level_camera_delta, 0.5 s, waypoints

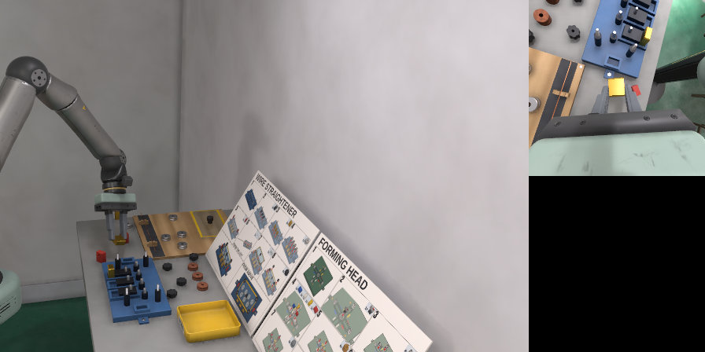R -370 747 1510, 16 86 -48, -74 -22 -63, 27. Base. Camera 807, 2 33 94, 100 -7 0

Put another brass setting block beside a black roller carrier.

R520461405515455584486 B500500500
